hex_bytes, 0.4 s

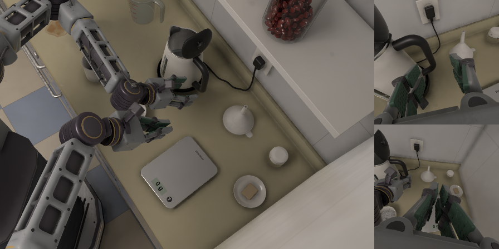R 11 929 349, 71 63 29, 35 4 -93, 7. L 87 1129 557, 75 55 36, 47 -6 -88, 61. Camera 1299, 8 93 36, 100 -8 0

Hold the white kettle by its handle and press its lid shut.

82D80A8748C28926EAFFF7E07FA87394BA3E7527A7
